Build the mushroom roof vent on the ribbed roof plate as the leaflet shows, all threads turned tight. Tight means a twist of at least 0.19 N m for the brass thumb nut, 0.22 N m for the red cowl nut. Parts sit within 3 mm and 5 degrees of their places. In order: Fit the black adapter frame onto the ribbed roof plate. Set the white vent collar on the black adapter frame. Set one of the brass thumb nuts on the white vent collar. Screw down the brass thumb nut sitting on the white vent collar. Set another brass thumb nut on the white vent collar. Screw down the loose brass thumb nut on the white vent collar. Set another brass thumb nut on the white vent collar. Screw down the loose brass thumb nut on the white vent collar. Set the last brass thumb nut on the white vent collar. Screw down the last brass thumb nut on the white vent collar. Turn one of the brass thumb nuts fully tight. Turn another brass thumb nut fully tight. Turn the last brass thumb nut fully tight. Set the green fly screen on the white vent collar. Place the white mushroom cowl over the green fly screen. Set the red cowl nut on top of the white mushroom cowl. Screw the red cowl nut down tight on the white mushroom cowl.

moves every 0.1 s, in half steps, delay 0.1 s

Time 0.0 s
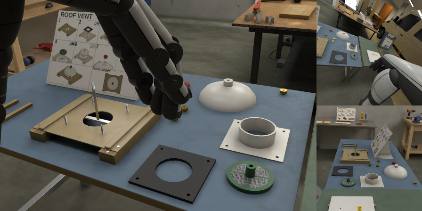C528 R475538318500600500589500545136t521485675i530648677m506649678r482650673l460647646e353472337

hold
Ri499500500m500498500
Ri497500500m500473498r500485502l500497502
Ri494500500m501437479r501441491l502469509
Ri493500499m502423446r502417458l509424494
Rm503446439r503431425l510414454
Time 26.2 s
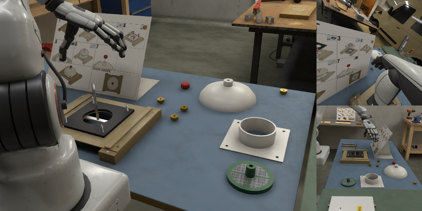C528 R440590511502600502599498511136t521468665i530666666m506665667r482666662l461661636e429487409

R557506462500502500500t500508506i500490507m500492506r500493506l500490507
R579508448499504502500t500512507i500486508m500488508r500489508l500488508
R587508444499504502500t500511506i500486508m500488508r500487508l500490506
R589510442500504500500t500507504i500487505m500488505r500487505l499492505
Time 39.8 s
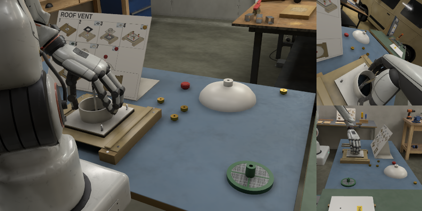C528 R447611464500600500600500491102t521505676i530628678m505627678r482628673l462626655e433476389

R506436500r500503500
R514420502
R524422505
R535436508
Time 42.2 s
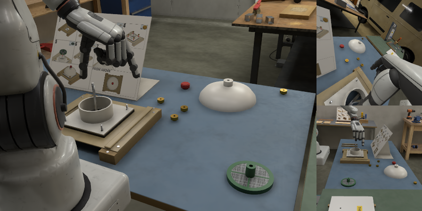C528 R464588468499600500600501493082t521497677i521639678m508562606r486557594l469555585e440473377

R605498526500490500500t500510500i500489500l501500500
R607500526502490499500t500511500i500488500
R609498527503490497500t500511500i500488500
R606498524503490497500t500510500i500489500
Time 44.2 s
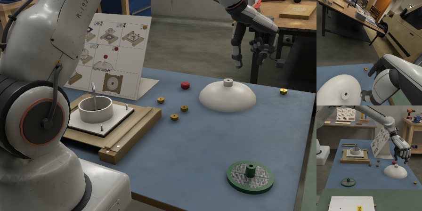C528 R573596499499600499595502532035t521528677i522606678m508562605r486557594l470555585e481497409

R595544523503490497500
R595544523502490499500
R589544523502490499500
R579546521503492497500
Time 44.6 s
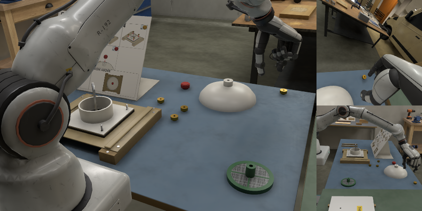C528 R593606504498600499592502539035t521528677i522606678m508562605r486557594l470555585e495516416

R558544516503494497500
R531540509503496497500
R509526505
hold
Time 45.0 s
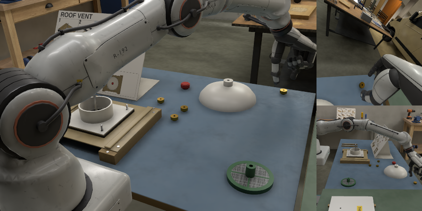C528 R606616508499600499590501544035t521528677i522606678m508562605r486557594l470555585e504537419

R500498500
hold
R498500499
hold
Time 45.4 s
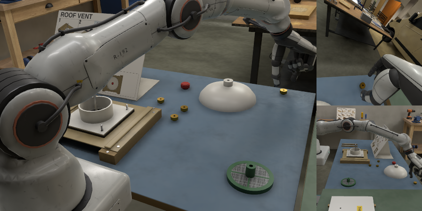C528 R607617508500600500590500544035t521528677i522606678m508562605r486557594l470555585e504537419

hold
R496498501
hold
R496496499
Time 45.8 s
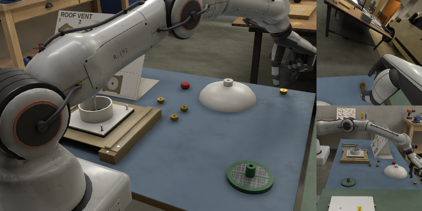C528 R606617508500600500590500544035t521528677i522606678m508562605r486557594l470555585e504537419

hold
hold
R497518497t500504500i500497500
R495538496t500506500i500495500
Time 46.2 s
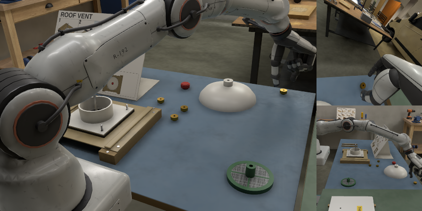C528 R606617508500600500590500544035t521528677i522606678m508562605r486557594l470555585e504537419

R497544497t500506500i500495500
R498530499t500505500i500495500
R499516498t500504500i500495500
Rt500502499i500497499r500500499
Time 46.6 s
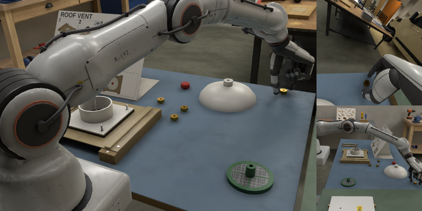C528 R606625508499600500590500544025t522535677i522600678m508562605r486557594l470555585e504539420

Rt500506499i500493499m500500497r500500497l500500498
Rt499503500i499495500m500499500r500500499l499500500
Ri499497500m500500501r500500501l500500501
Rt500502500i499497500m500500502
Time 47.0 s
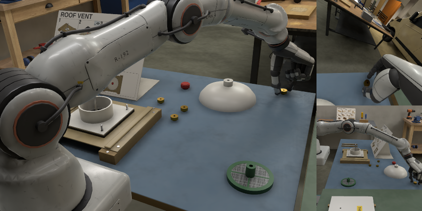C528 R606625508500600500590500544017t521540676i522594678m509561604r486557593l469555584e504540420

Rt500504500i500495500l501500500
Rt500504500i500496500
Rt500504500i500495500
Rt500504500i500495500
Ri501495500
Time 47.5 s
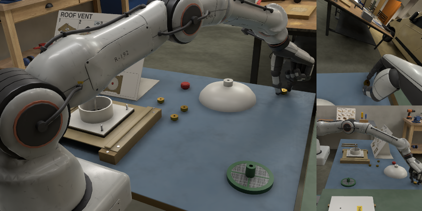C528 R606625508500600500590500544011t521544676i522590678m509562605r486557594l470555585e504540420

Rt500504500i501495500
Rt500502499i501496499r500500499
Rt501507498i501492498m500500496r500501496l500501497
Rt501512496i501488496r500500496l501500496
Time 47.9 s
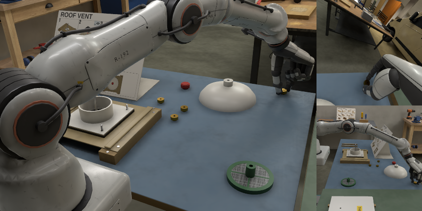C528 R606625508500600500590500544008t521545677i523586679m509562605r486557594l470555585e504540420

Ri501489496m500500495r500500496l501501496
Rt501513496i501488496m500500495r500500496l501501496
Rt501513497r500500496
Rm500500496r500501496l500501497
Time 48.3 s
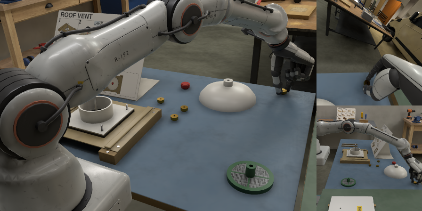C528 R606625508500600500590500544006t521546676i522585678m509562600r486557588l470557580e504540420

Ri502489497m500500496r500501496l500501497
hold
Rm500500496r499501496l500501497
Rm500500496l500501497
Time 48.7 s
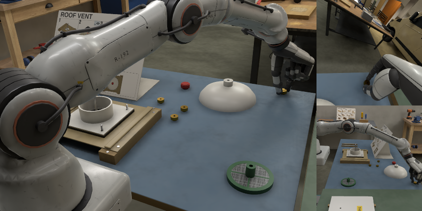C528 R606625508500600500590500544006t521546676i522585678m509563595r486558584l470558576e504540420

hold
Rt502512497m500501497r500502498l500501498
hold
hold
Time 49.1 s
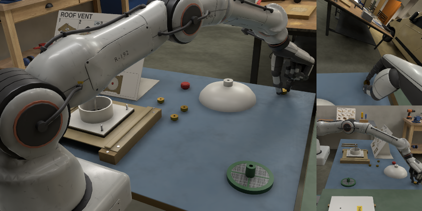C528 R606625508500600500590500544006t521547676i523586678m509563591r486559580l469559573e504540420

R487470494
R472444490
R450436486
R428456482
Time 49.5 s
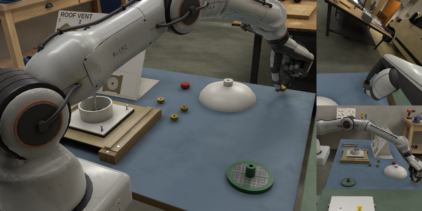C528 R604620507500600501590500544007t522547676i523586678m509564590r486560580l469560572e502532419

R415466478
R407466476
R401466474
R401468474
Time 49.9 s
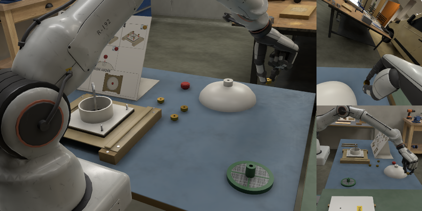C528 R587611503501600501590499544007t522547676i523586678m509564590r486560580l469560572e492510414

R402470472
R402470472
R399476473
R399482473
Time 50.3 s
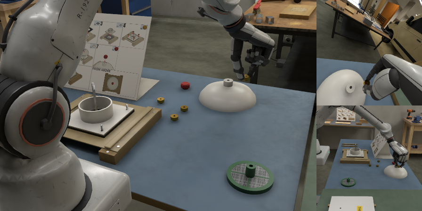C528 R566605497501600501590499544007t522547676i523586678m509564590r486560580l469560572e479494406

R399490473498506501500
R400494472498514501500
R401498474497524503500
R403500475497532503500
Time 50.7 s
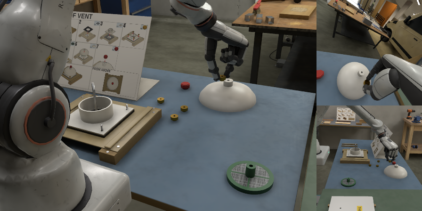C528 R544603491501600501592498540007t522547676i523586678m509564590r486560580l469560572e466484399

R405500475498536501500
R406500473498536501500
R403500475498538501500
R403500475497538503500
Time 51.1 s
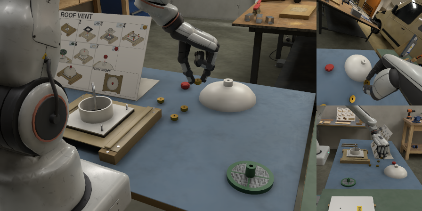C528 R524603485501600501599499516007t522547676i523586678m509564590r486560580l469560572e457480396

R405500475497538503500
R405500475499536502500
R405500475498536501500
R406500473497536503500
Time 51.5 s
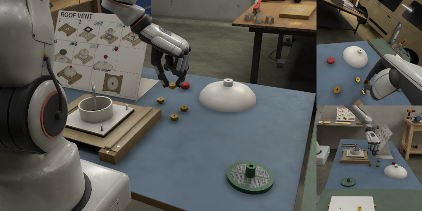C528 R503603480501600502599499488007t522547676i523586678m509564590r486560580l469560572e449479396

R407500476497536503500
R405500475499538504500
R409504476499536504500
R417510478497532503500
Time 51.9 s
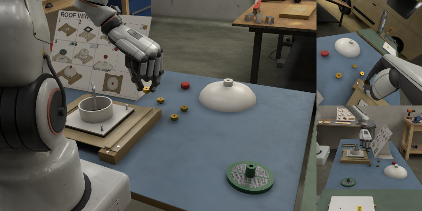C528 R483603474501600501592499462007t522547676i523586678m509564590r486560580l469560572e444479397

R440518485497524503500
R467526493499514504500
R488522497499506504500
R497510497
